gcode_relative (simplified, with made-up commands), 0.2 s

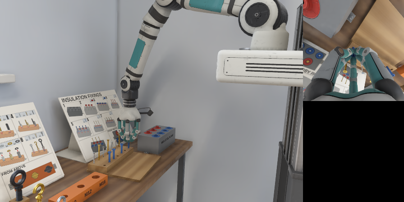R 577 -170 79, 0 0 -100, 35 94 0, 11, tips 0 -13 147, 13 -4 148, 8 11 147, -8 11 147, -13 -4 147. Base. Camera 99 858 432, 34 -93 -15, -94 -35 3

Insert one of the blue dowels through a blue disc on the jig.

G91 G1 X0.0 Y0.0 Z0.0 A0.0 B0.0 C0.0 S0.0
M100 (thumb) 0.0 7.8 -3.7
M100 (index) -10.2 3.7 -4.6
M100 (middle) -6.1 -7.9 -4.7
M100 (ring) 5.9 -7.8 -4.6
M100 (little) 9.9 3.8 -4.8
